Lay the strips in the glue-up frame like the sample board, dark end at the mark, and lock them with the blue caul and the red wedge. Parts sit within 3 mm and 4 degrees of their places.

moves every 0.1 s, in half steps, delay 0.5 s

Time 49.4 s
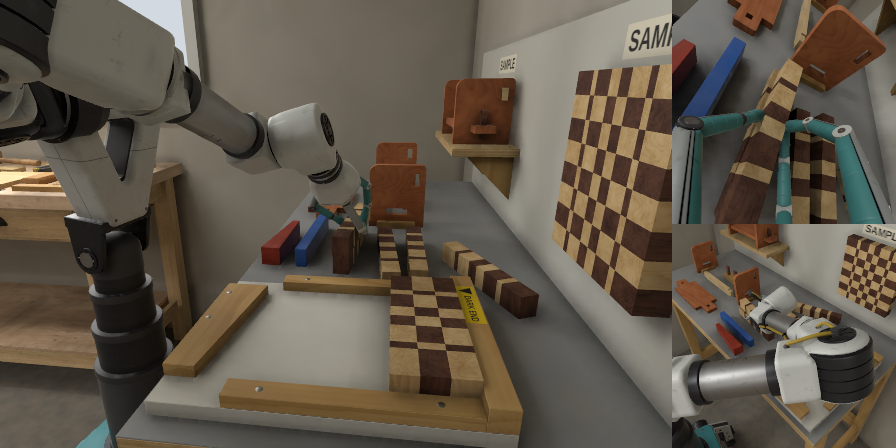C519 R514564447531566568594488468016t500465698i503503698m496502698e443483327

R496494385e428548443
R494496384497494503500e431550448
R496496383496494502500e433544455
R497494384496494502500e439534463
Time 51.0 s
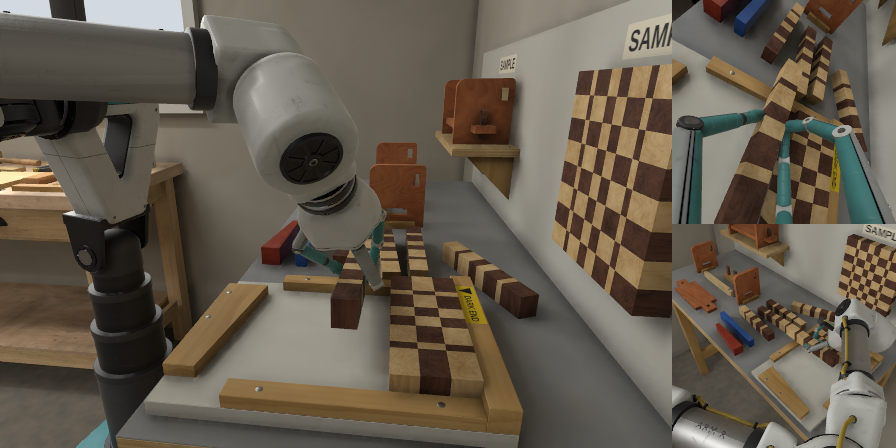C519 R512559373523571567597489479016t500465698i503503698m496502698e407493306

hold
hold
R499508504497500500500
R498518506496498502500
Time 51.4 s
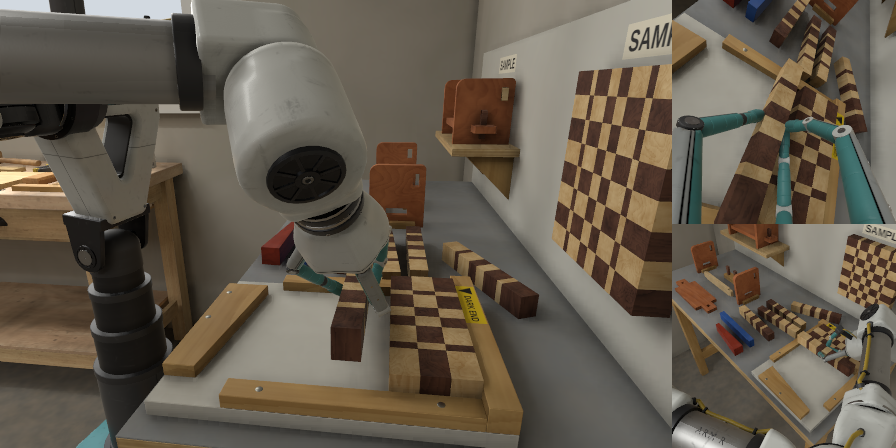C519 R512559363521571567598489481016t500465698i503503698m496502698e406494306

R498528506
R499528504
R498522509
R498514511
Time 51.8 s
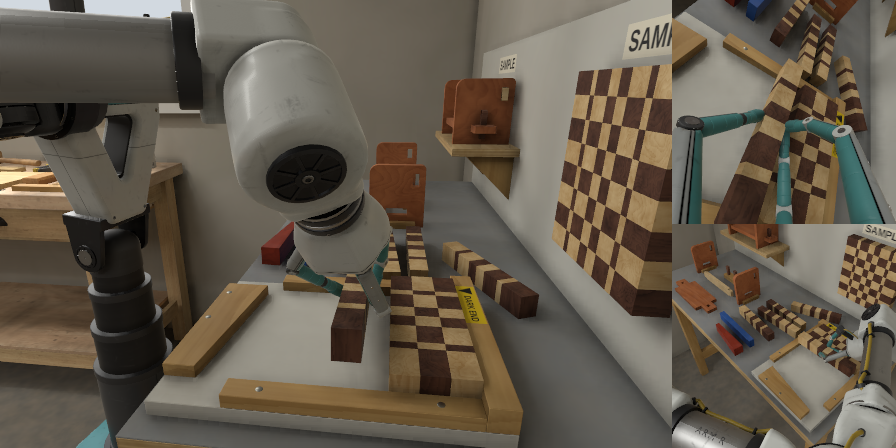C519 R512559363521572566597489481016t500465698i503503698m496502698e406494306

R498514511504502498500
R499516504510502498500
R497520497513500498500
R498518496511500499500
